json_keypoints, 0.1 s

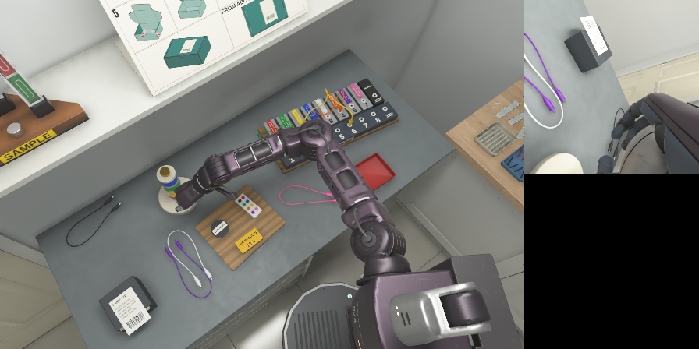R 533 -394 200, 23 -32 -92, 81 59 -1, 12, tips 15 22 90, 14 57 91, 6 37 62, -8 34 55, -18 32 50. Base. Camera 326 33 1261, -1 -42 -91, -100 7 -2
{"arm": {"points": [506.4, -355.6, 310.4, 520.6, -403.4, 200.1, 546.3, -384.5, 199.9], "thumb": [14.5, 22.3, 90.2], "index": [14.3, 56.8, 91.1], "middle": [5.5, 36.9, 62.3], "ring": [-8.3, 34.1, 55.5], "little": [-18.2, 32.3, 49.7]}, "base": [0.0, 0.0, 0.000]}

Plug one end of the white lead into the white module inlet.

{"arm": {"points": [503.4, -356.9, 311.3, 517.8, -404.6, 200.9, 543.6, -385.7, 200.8], "thumb": [14.0, 22.0, 90.0], "index": [14.0, 57.1, 90.9], "middle": [5.5, 36.7, 61.7], "ring": [-8.4, 33.3, 54.9], "little": [-17.8, 32.3, 48.9]}, "base": [11.8, 1.9, 0.026]}
